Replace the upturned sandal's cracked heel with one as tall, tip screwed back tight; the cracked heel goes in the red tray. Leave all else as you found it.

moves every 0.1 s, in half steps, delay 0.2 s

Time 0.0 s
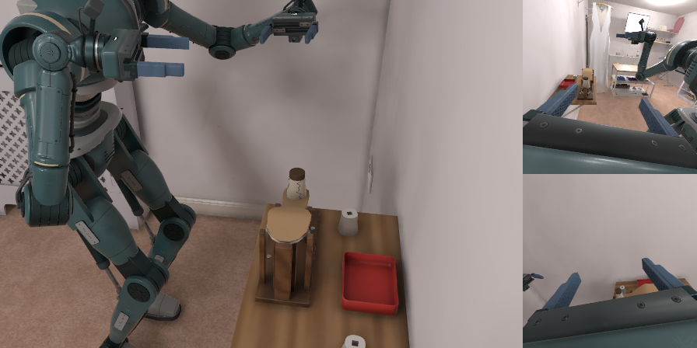C535 R467584462600506504504500400110e396653448 L514616571470507405406512530110e468648648

hold
B501498500
B505493500
B511487500
B517480500
B522474501
B525469501
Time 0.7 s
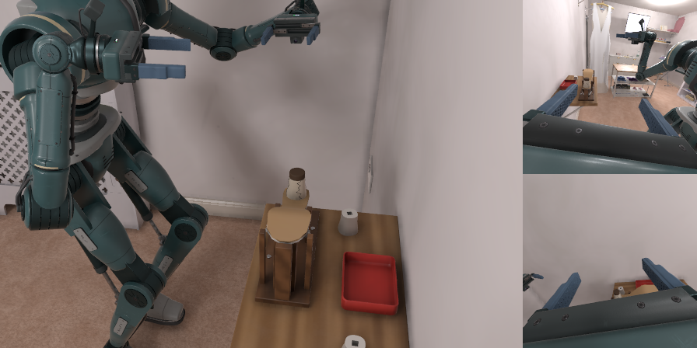C535 R468584458600506504504500400110e397653445 L516616567470507405406512530110e470648646

B527466501
B529464501
B530464501
B528466500
B526467500
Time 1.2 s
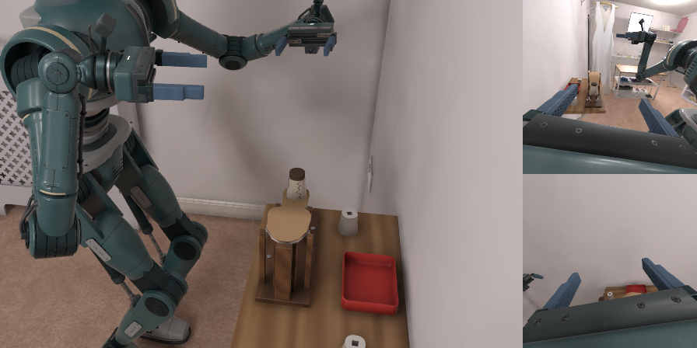C535 R478585438600506504504500400110e406653426 L525616548471507405405512530110e478648627

B523471501
B520476501
B515482500
B510488500
hold
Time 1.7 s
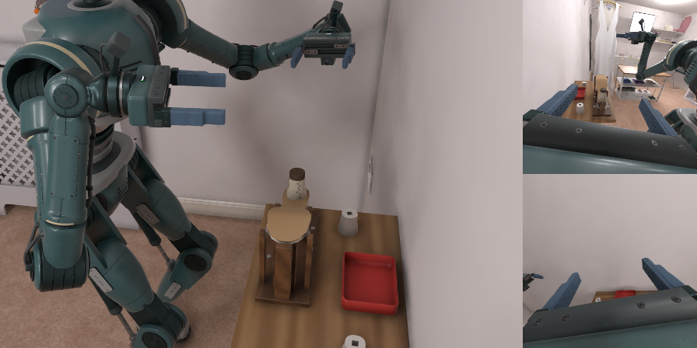C535 R486585421600506504504500400110e415653407 L533616530471507405405512530110e486648608

hold
hold
L494504485504502483460 B501499500
L490510467510504465460
L486516448516510445460
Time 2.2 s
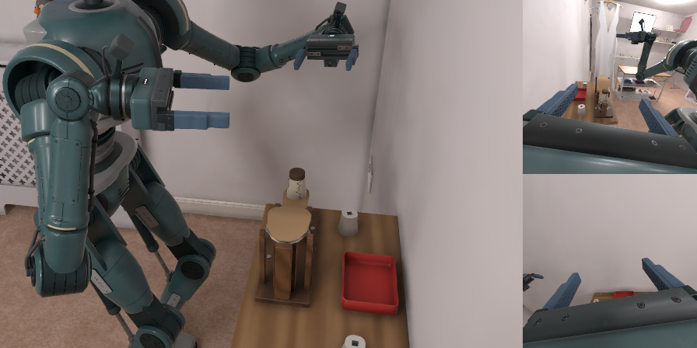C535 R487584419600506504504500400110e417653404 L534617528471507405405513530110e488648605

L481520439519514432460
L478520433523520425468
L480522431523526425500
L480522431525534424500
L480522433526538428500
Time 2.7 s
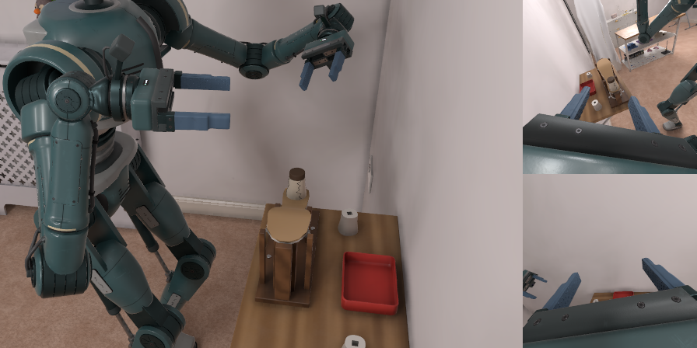C535 R488584418600506504504500400110e417653403 L530621513472540413429553546065e495643599

L480518435525542432500
L480518435526546436500
L480518435529552440500
L481518437530556444500
L481516437531560449500
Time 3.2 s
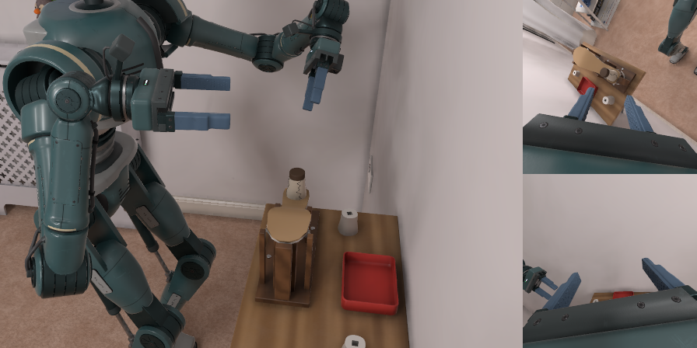C535 R488584418600506504504500400110e417653403 L526626495480575437491563577055e505631584

L481516437532562453500e513422415
L481514437535564459500e506404410
L483514438537566465500e492406405
Re498500500 L484520440538566470500e478414396
L485530444535562475500e466430401
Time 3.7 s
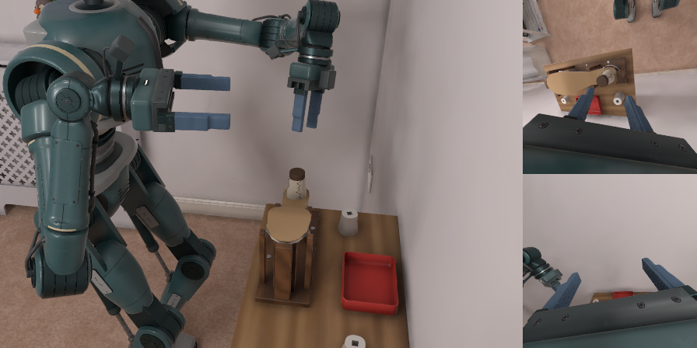C535 R488584418600506504504500400110e417653403 L521630478490596473557527578055e510612562

L488540460527548483500e469458423
L493544477515528492500
L498530490506512499500
hold
L500500500
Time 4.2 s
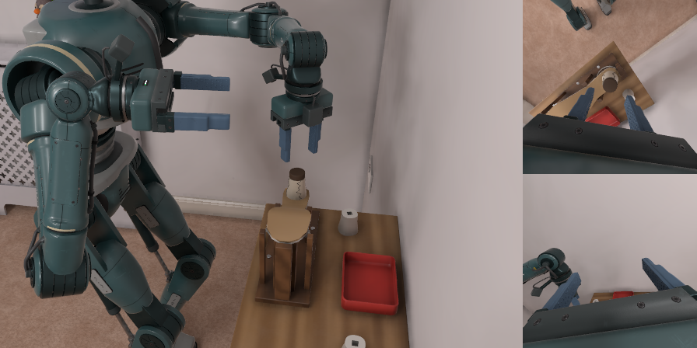C535 R488585418600506504504500400110e417653403 L518639467500600500586500551055e504598540

hold
L500504500500500500488
L500518500500508498500
L500534500500516498500
L500544502500518500500
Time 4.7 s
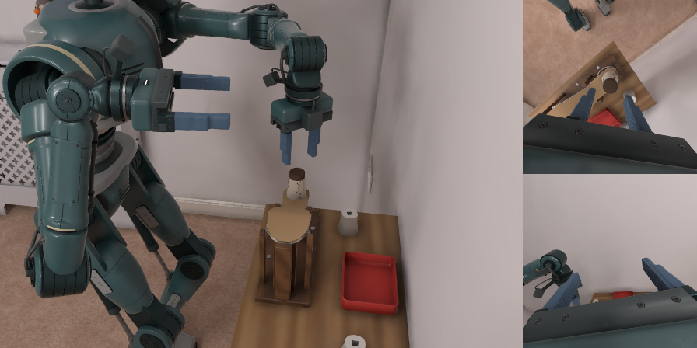C535 R488585418600506504504500400110e417653403 L519640467500600500587500550046e503599539

L500544502500518500500
L499540502
L498532500500504500472
L500518500
hold
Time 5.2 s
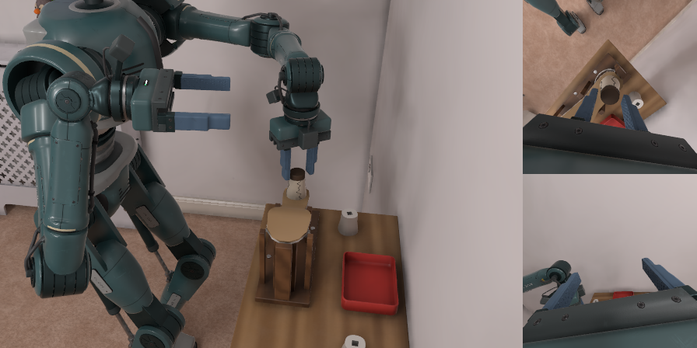C535 R488585418600506504504500400110e417653403 L518650467500600500593500538043e504604541

hold
L502502500500496500500
L502502500500474500500
L502502500500450500500
L500502500500434498500
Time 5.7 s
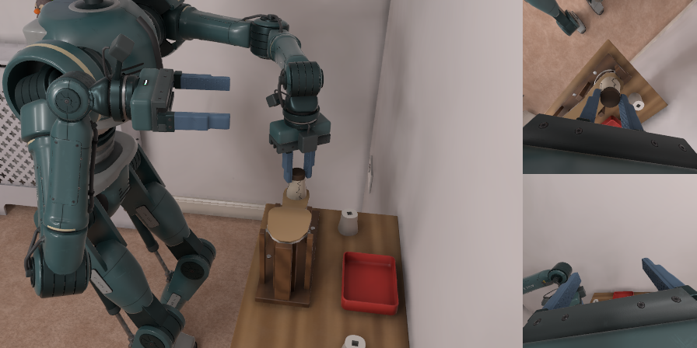C535 R488584418600506504504500400110e417653403 L518652468500600500592500540034e504605541

L500504500500434500500
L500504500500456500500
hold
L500504500500494500500
hold
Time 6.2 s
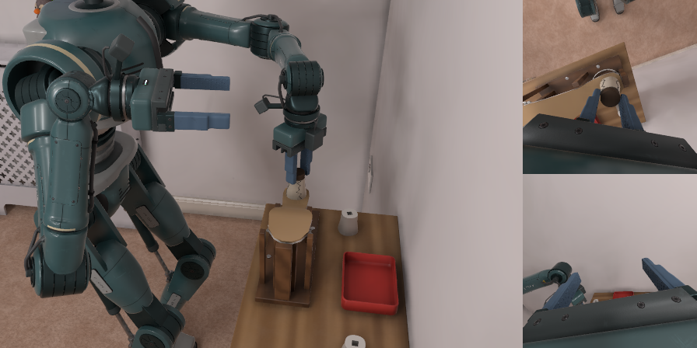C535 R488584418600506504504500400110e417653403 L519652468500600500567500574034e504605541

hold
L500504498500498500510
L500504498500498502508
L498500500
L497492503500498500473
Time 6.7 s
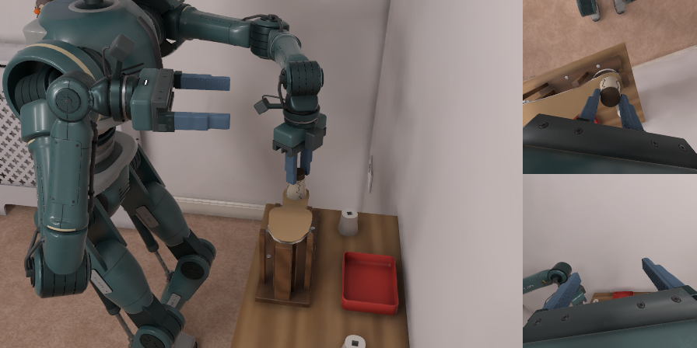C535 R488584418600506504504500400110e417653403 L519652468501600500566500575039e504605541

L497492505
hold
L500498500
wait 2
L500500500500496500500
L500500500500474500500
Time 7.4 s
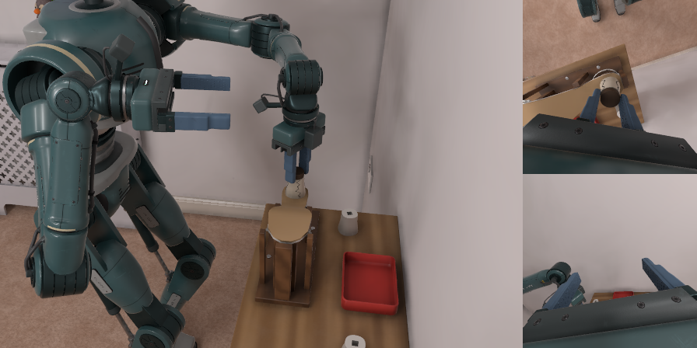C535 R488584418600506504504500400110e417653403 L518651468500600500565500576034e504605541

L500500500500450500500
L502498500500436500500
L500500500500438500500
L500500498500458500500
hold
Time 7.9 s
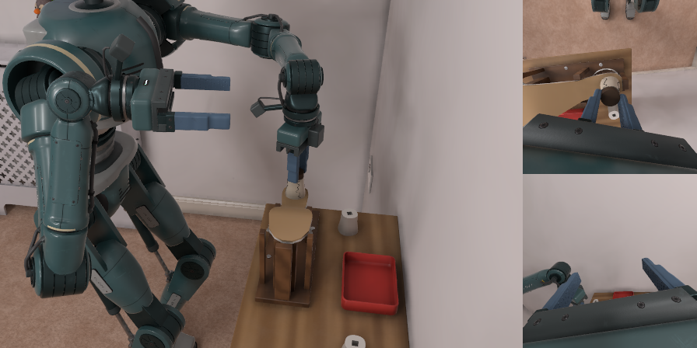C535 R488584418600506504504500400110e417653403 L518651468500600500546500589031e504605541

L500500498
hold
L500500498500492500500
L500500498500452498500
L500500498501406498500
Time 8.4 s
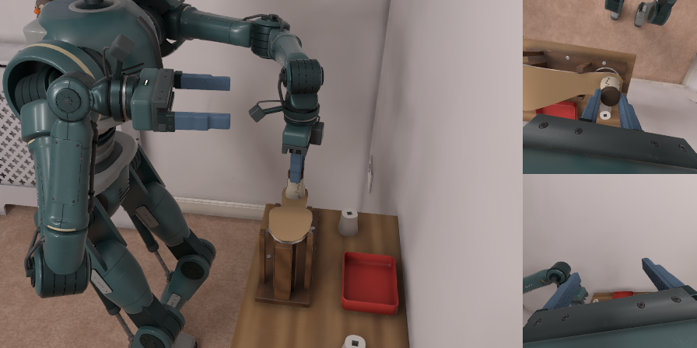C535 R488584418600506504504500400110e417653403 L518651468500600500524500597031e505605542

L500500498502382500500
L499500496502378500500
L497500497502376500500e497512495
L497500497502376500500
L499500496500376500500
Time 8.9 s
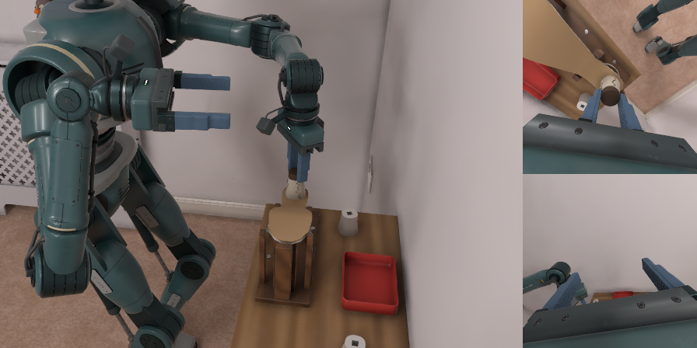C535 R488584418600506504504500400110e417653403 L518651468500600500450500586031e505605542

L499500494500378500500
L499500494500378498500
L499500494501376498500
L501500494501376498500
L501500494500376498500
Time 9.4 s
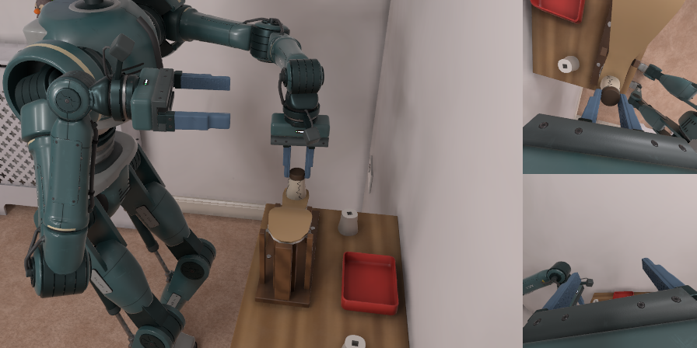C535 R488584418600506504504500400110e417653403 L518651469499600500400499495031e504607541

L503500495499376496500
L503500495501378496500
L503500497501376498500e497514497
L501500498501374498500
L500500498501376498500
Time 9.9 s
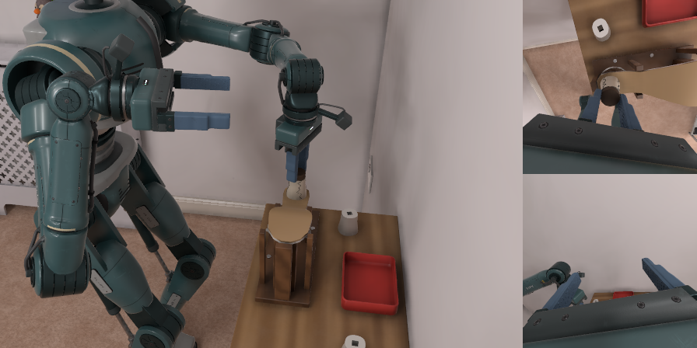C535 R488584418600506504504500400110e417653403 L518651468499600500449499414031e504609541

L500500500502376500500
L500500500500378500500
L500500500500378500500
L500500500502378500500
L500500500502384500510
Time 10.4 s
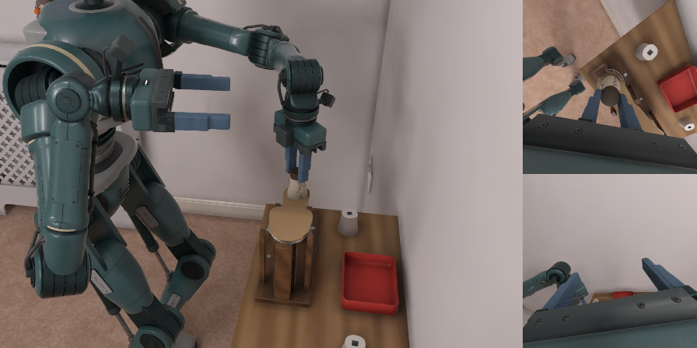C535 R488585418600506504504500400110e417653403 L518651468500600500564500423031e504611540

L500500500500426500507
L500500500500472500500
hold
L500500500
L500500500500500500500
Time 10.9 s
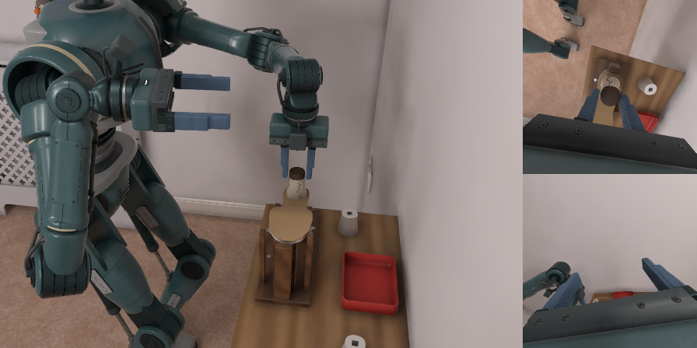C535 R488584418600506504504500400110e417653403 L518651468500600499599500489038e503613540

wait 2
L500500500500548500500
L500500502500598502500
L500500502500622502500
L500498502500624500500
L500500500498624500500
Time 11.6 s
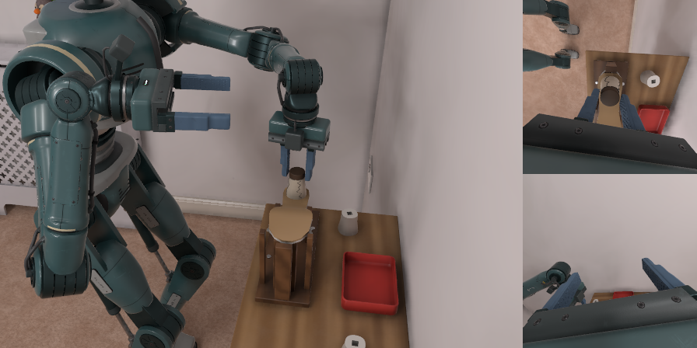C535 R488585418600506504504500400110e417653403 L518651468500600500591500458038e503612540

L500500500498624500500e502498500
L500500500498624500500
L500500500500622500500
L500498502500624500500
L500500502500624502500
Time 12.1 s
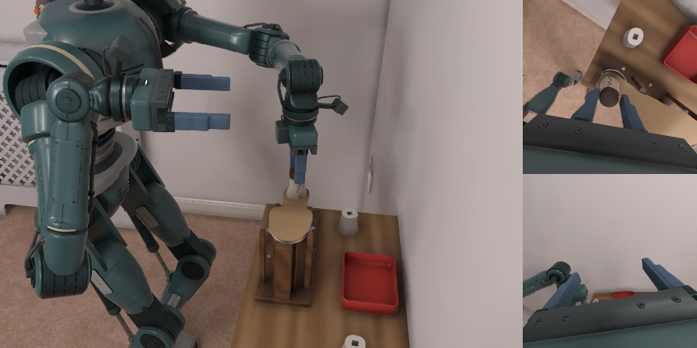C535 R488585418600506504504500400110e417653403 L518651468500600500504500400038e504610541

L500500502499624502500
L500500500498622500500
L500498500498622500500
L500500500498624500500
L500500500500624502500
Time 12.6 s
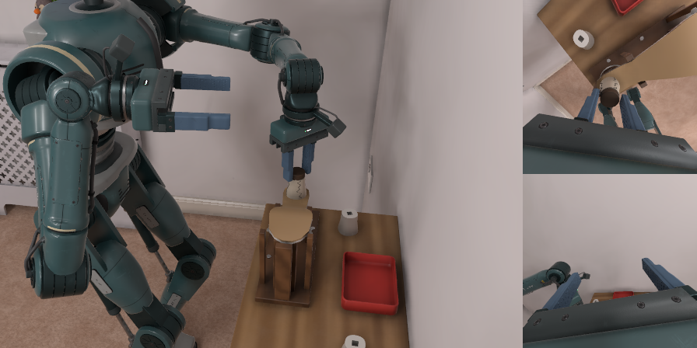C535 R488584418600506504504500400110e417653403 L518651468500600500413500451038e504608541

L500500500500624500500
L500498500498624500500
L500500500499622502500
L500500500500624502500
L500500500500624500500
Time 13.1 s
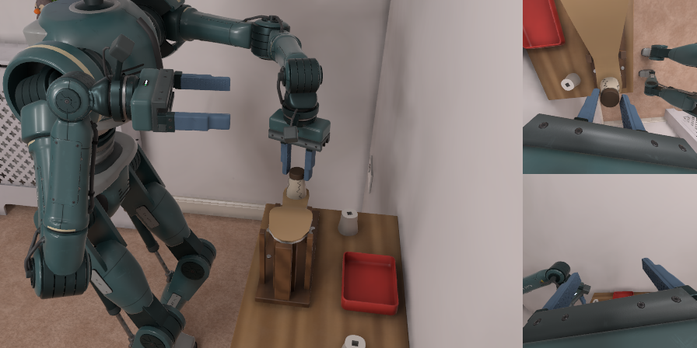C535 R488585418600506504504500400110e417653403 L518651468500600500417501556038e505606542

L500500500498624500500
L500500502499622502500
L500500502499622502500
L500500500500616500500
L500500500500574500500
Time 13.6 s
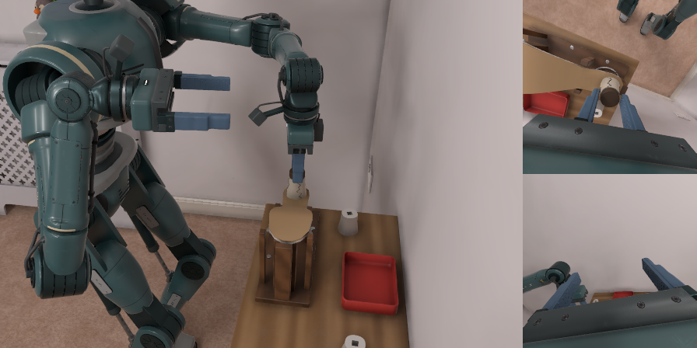C535 R488584418600506504504500400110e417653403 L518651469500600500512500599038e505604542

L500500500500530500500
hold
hold
L500498498500498500478
hold
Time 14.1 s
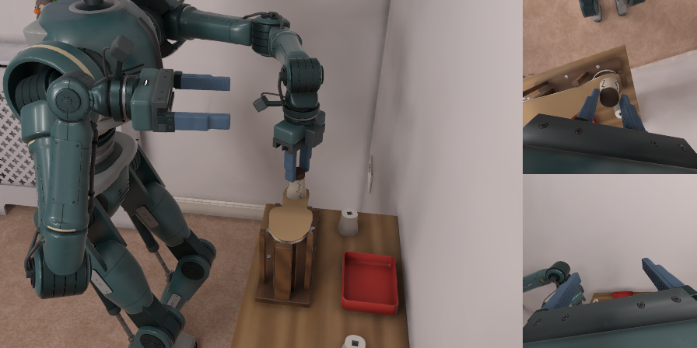C535 R488584418600506504504500400110e417653403 L518651469500600500563500578038e505604542

hold
L500498500500492498500
L500498500500450498500e500508498
L500498500500406500500
L500500500500382500500
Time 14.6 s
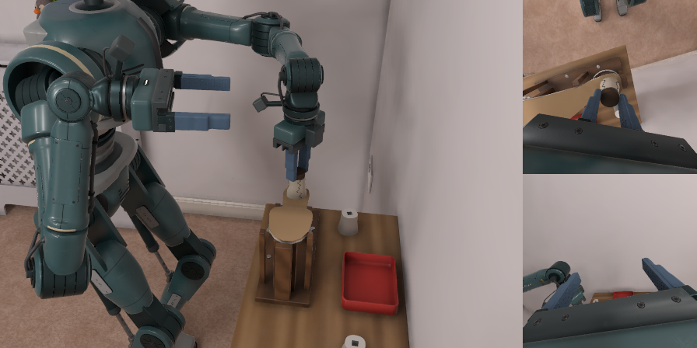C535 R488585418600506504504500400110e417653403 L518651468500600500562500578031e505604542

L500500500502376500500
L500500500502376500500
L500500500502376500500
L500500500502376500500
L500500500502376500500
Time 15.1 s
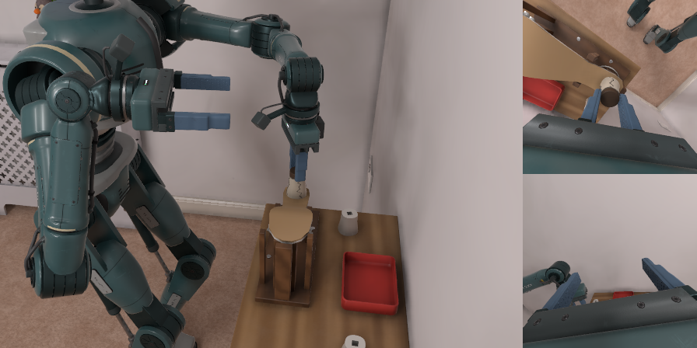C535 R488584418600506504504500400110e417653403 L518650468500600500469500595031e505605542

L500500500502376500500
L500500500502378500500e498512499
L500498500502376500500
L500498500502378500500
L500498500501376498500
